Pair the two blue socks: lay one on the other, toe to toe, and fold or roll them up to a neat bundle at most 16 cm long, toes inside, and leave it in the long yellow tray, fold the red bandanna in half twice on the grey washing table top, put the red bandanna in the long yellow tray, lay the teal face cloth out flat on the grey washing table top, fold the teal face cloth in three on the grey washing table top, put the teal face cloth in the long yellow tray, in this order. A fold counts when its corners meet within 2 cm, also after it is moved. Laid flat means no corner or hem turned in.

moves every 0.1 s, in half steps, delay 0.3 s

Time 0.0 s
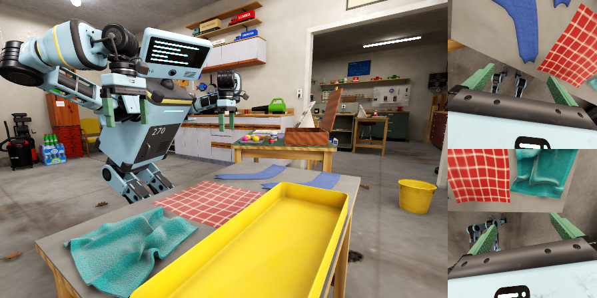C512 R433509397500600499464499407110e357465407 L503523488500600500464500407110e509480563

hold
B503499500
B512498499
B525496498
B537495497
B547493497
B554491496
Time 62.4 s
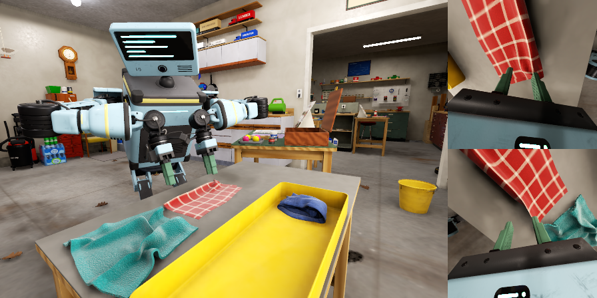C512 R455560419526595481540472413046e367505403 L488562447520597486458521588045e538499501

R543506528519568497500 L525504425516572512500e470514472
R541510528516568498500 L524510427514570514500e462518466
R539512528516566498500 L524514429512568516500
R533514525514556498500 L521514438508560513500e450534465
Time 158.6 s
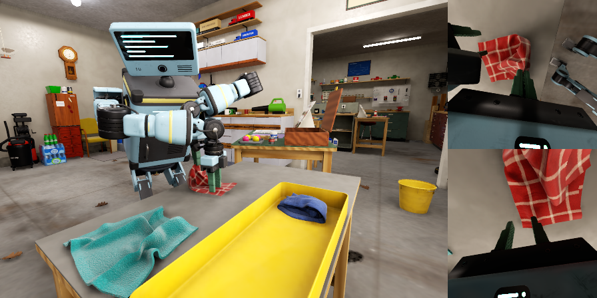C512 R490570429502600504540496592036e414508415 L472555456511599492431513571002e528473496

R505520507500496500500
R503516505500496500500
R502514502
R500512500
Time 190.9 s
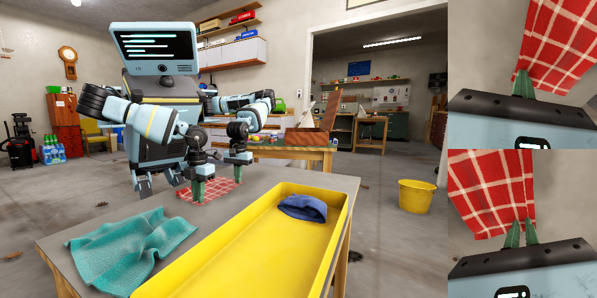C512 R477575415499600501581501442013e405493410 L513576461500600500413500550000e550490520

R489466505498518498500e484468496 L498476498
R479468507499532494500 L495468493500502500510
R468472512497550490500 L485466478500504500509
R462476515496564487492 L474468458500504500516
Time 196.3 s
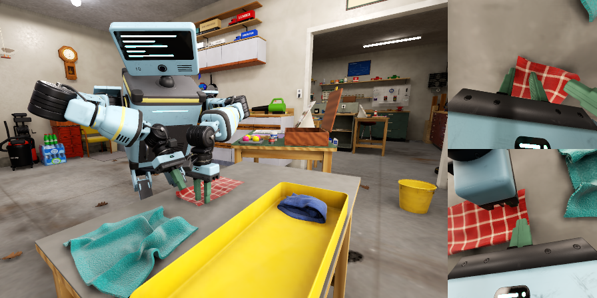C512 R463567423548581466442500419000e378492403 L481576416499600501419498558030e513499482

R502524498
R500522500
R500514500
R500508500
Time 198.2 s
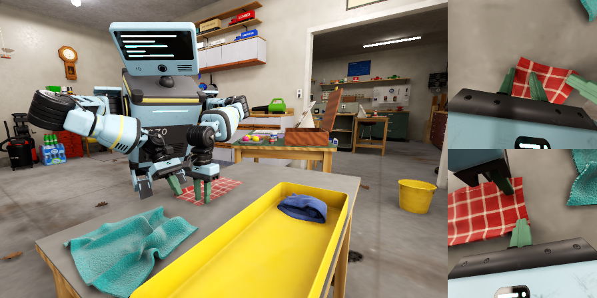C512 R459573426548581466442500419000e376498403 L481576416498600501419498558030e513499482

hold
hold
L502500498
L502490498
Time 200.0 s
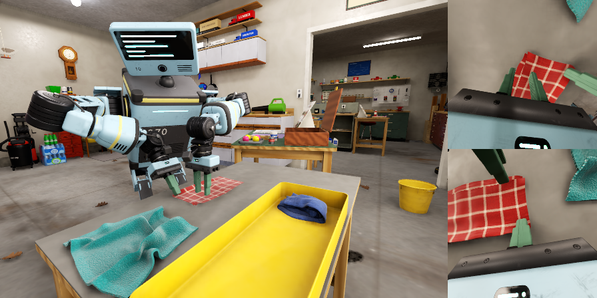C512 R457573427548581466442501419000e375499403 L481569416498600502421497561033e515495483

R525464536510502516531e556460506 L526482534501576510504
R541468556517504525500e591452515 L527486536500578512500
R550476576522506529521 L527490536500578512500
R553488584526506534500 L528496534498578514500
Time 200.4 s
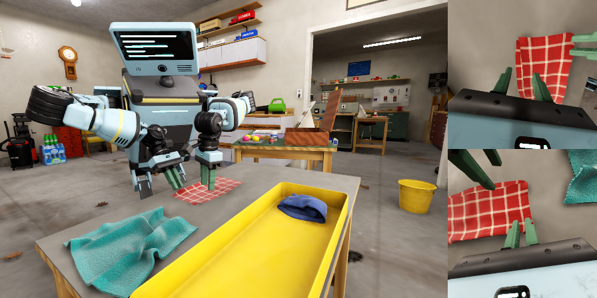C512 R458567429546583468442501419014e376494403 L485565422494600504453493588043e522494487

R549500582524504532500 L526500534496578514503e531506525
R538506564519504525500 L526502532496574514500e529504526
R524506544512502516500 L524502530496568514500e525510524
R511504520507500507500 L517504523496550512500e518510517
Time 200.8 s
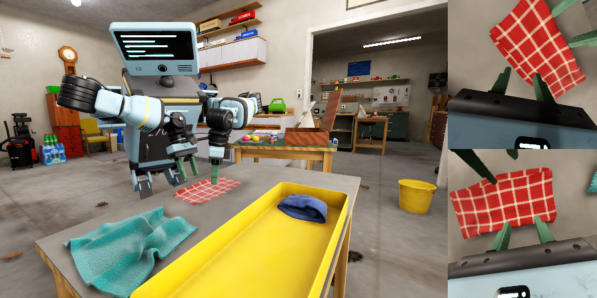C512 R468562444526594480439500421049e398487408 L491563430488599509510492599047e530495493

L510504514497532506500
L505502507500518502500
hold
R500500500 L500502502500502502500
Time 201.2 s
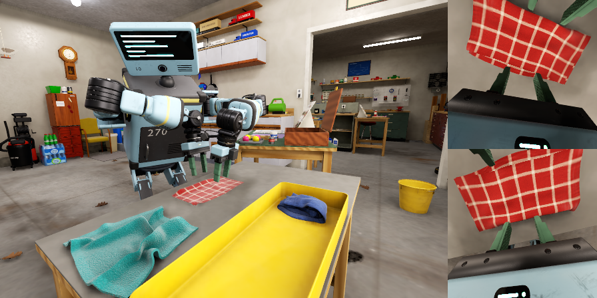C512 R474563454513599489438500422049e410489413 L496563436484598512556499583050e536496499

hold
L500500500
hold
hold
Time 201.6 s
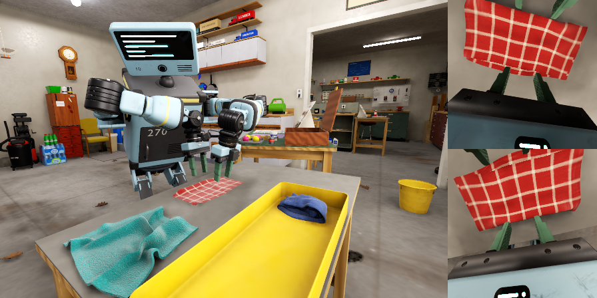C512 R474563454513599490438500422049e410489412 L497564437483598513563500578050e536497499

hold
R500508500 L500510498498500498500
R498518500 L500520498497500494500
R498530498 L498532498495500491500
R498536498 L498536498493500491500
R498534498e506514503 L500534498493500495500
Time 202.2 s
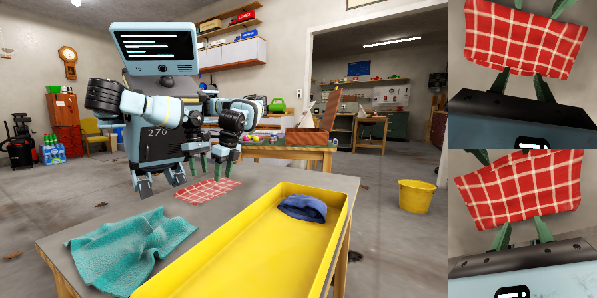C512 R474564454513599490438500422049e410489412 L497564437484598513563500578050e536497499

R498528500 L500528500496500497500
R500522500 L500524500
R498518500 L500520498
R500514500 L500514498
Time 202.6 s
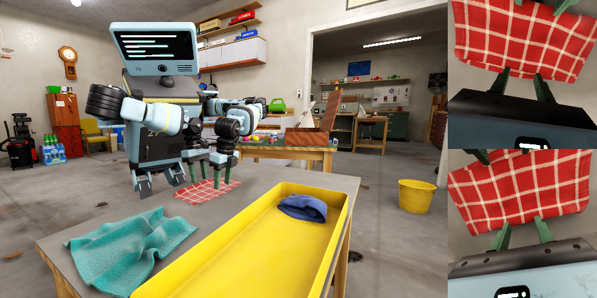C512 R474571454513599490438500422049e410493412 L497572436489599509563500578050e536500499

R500510500 L500508500
hold
hold
hold
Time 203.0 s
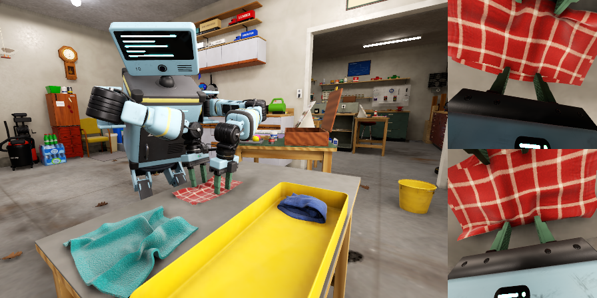C512 R474574454513599490438500422049e411496413 L497576436490599508563500578050e535502499

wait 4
R500504500 L500504500
hold
L500506500
R500506500500500500490 L500506500500500500490
R498506498 L498506500
R497506495500500500490 L496506497500500500490
R493506493 L493506493500500500490
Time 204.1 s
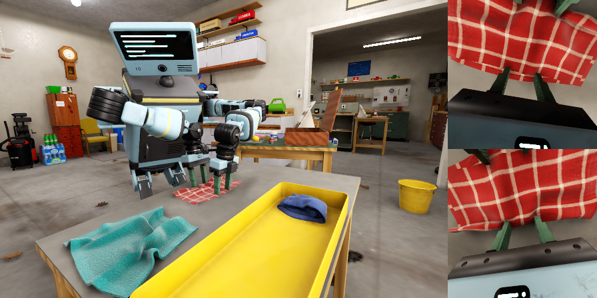C512 R474575454513599489438500422049e411496413 L497576436490599508563500578050e535503499

R491506491500500502490 L493506491500500500490
R491506489 L491506491500500500490
R491506489502502500490 L491506491500500500490
R490506488 L491506491498500500490
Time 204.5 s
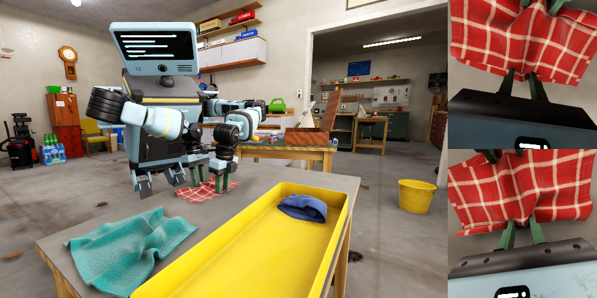C512 R473575453514598489438500422030e410496412 L496576436491599508563500578030e535503498

R491506491500500502495 L491506489496500497492
R491506491500500502495 L493506489497500495495
R493506491 L493506491497500495500
R493506491 L493506493497500495500
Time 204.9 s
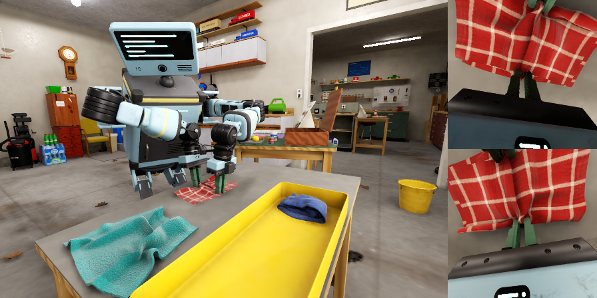C512 R472575451514599490437500422010e408496411 L495576434491599508563500578011e533503496

R495506493 L495506495
hold
R496506497
hold
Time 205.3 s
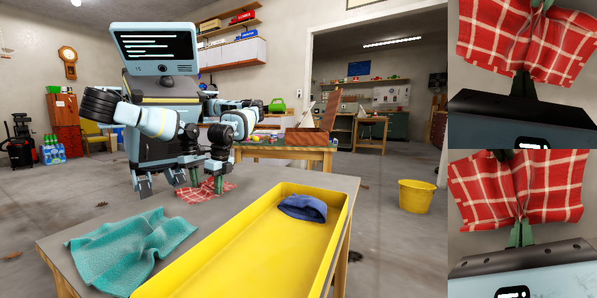C512 R470575450513599489437500422003e406496410 L493576432494600505562500578003e532502495

hold
R498506498500500500509 L500506498500500500507
R500506500 L502506500
R500506502500500502516 L503506505500500500507
R501506504 L505506507
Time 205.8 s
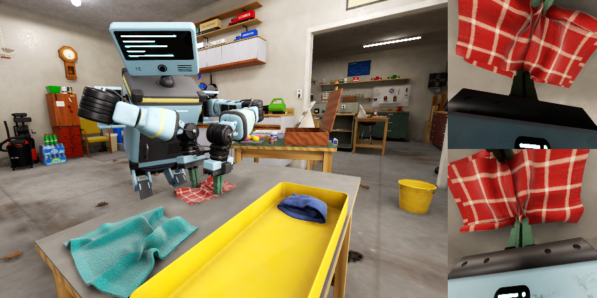C512 R470575449513599489437500422003e406496410 L493576432495600505562500578004e532502495

R502506502500500500509 L507506507500500500506
R501506504 L507506507
R501506504502500500509 L507506507502500500507
R503506505 L507506507
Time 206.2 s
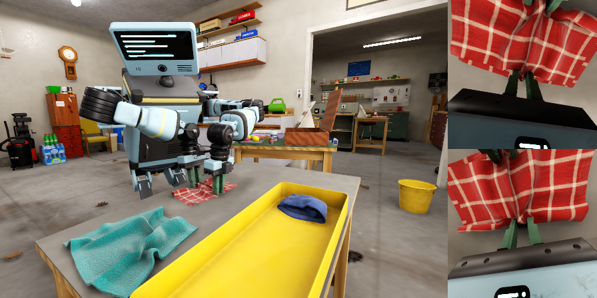C512 R471575450513599489437499422027e407496411 L493576433495600504562500578022e532502495

R504506503502500500509 L507506507500500500507
R503506505 L505506507
R503504505500500500509 L505506507502500500507
R503504505 L507506509
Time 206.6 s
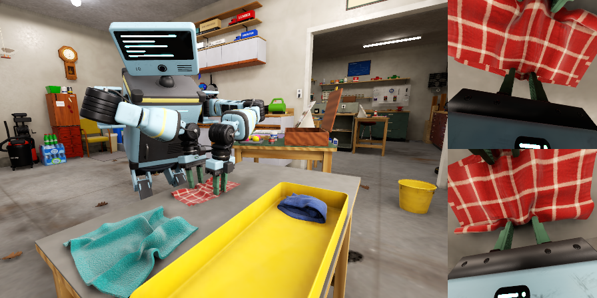C512 R471575451513599489437500422045e407496411 L495576434494600505562500578035e533502497

R504506503500500500509 L507506509500500500507
R503506505 L507506507
R505504507 L507506507
R505504507
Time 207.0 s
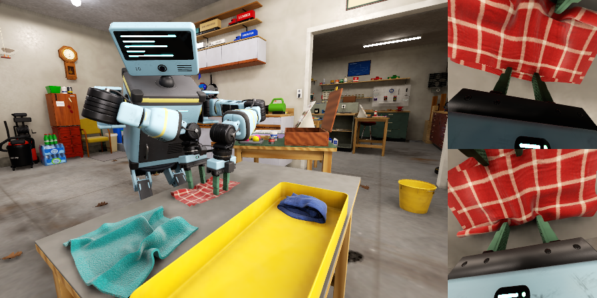C512 R472575451513599489437499422062e408496411 L496576435495600505563500578048e535502498

hold
hold
hold
R502498502 L502500502
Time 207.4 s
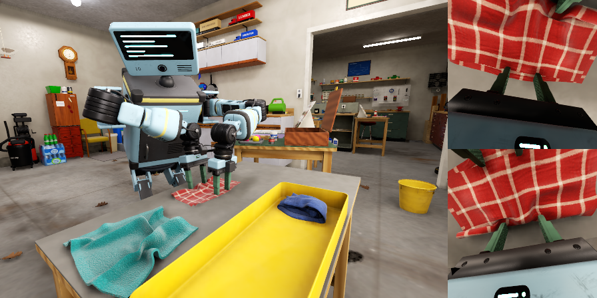C512 R472575452513599489437500422065e409496412 L496576436495600504563500578049e536502499

R502492502 L502494502
R502478500500500500500 L500480500
R500468498 L498470500
R500462498 L500468500500498500500
R500464498500498500495 L502472502500494500493
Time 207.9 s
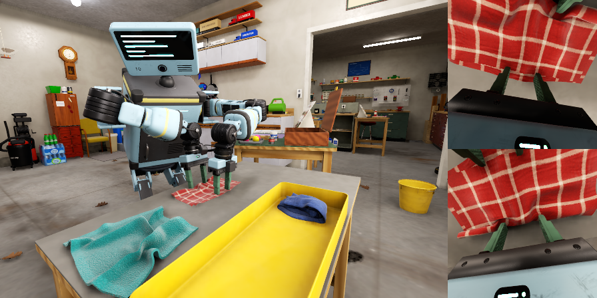C512 R472574452513599489438500422065e409496412 L497576436495600505563500578050e536502499

R501470494500490502500 L505478509500482500500
R500480486499480504486 L508484515502468498482
R500484472499460506500e481482493 L513486524503450496500e516482516
R500486460499440508483e477482491 L514486528503434496487e521480525
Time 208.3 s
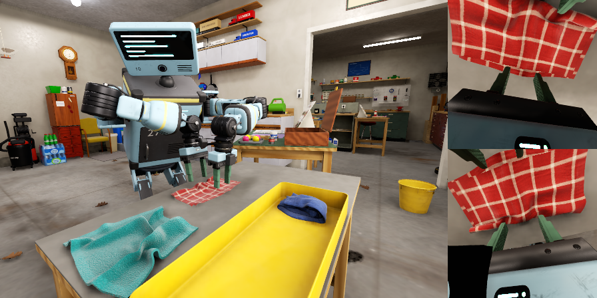C512 R472567452513599489438500422060e408492411 L497569437495600504561500579048e537499500

R501488452499428510500e475488490 L516488532501428496500e524486530
R503490448498424512485e479494491 L517492535501426496491e524490532
R509494447498420512500e488500496 L517496535503424496500e520490527
R521498448501420510492e502506500 L517500535503426496494
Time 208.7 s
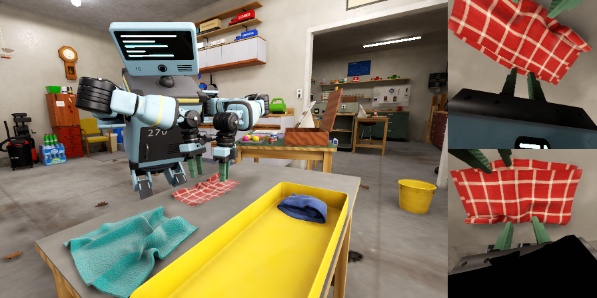C512 R472563446512599492463497407033e404488410 L499566441495600504529498596017e540496504

R537508451501420508500e521516507 L517504535501426496500
R551514451501420508497e540518516 L518506533501426496500
R557518453501422508500 L516508532501428496500
R552518457501428506495 L516508531500434498500
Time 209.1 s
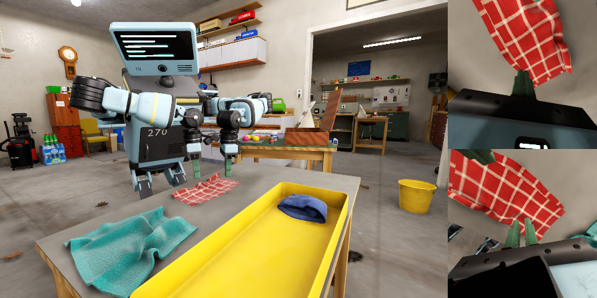C512 R475561435507600497521495402009e402488409 L503565449497600502474497597000e545493511

R539514469501446504500 L511508524500450498500
R525508481500466502500 L506504513500470498500
R512504490500482500500 L503502506500484500500
R505502495500492500500
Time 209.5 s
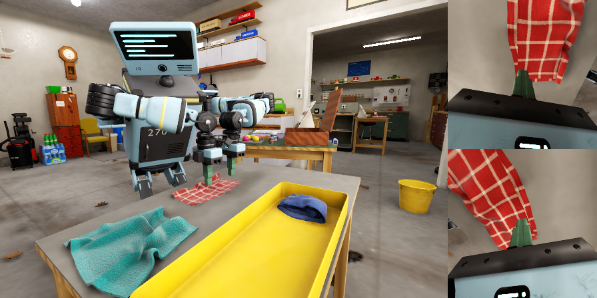C512 R485564426502600500566499425000e411493413 L506566455499600501433499574000e549493517

R502500498 L500500500500498500500
hold
hold
R500506500 L500508500
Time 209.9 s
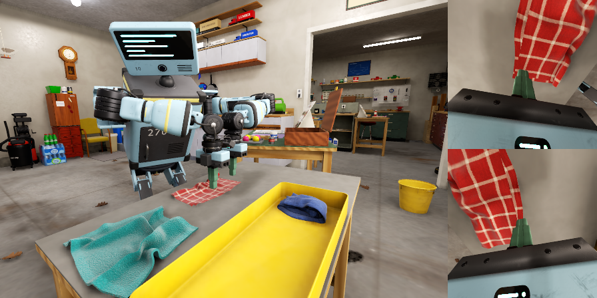C512 R489566422500600501582501442000e414496415 L507567458499600501419499558000e550494519

R500516500 L500516500
R500528500 L500526500
R500534500 L500532500
R500534502e506512503 L500532500
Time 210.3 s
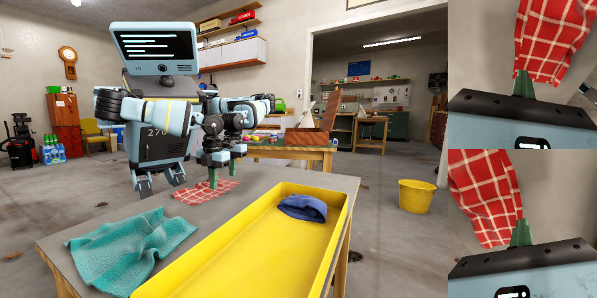C512 R490566422500600501582501442000e414496415 L507567458499600501418499558000e550494519

R500528502 L500528500
R500518500 L500518500
R500508498 L500508500e498496498
R500504498 L500504500
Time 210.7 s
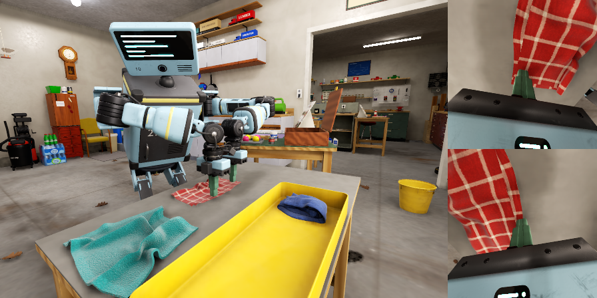C512 R490574422500600501582501442000e415499415 L507574458499600501418499558000e550498518

R500504500
hold
hold
hold
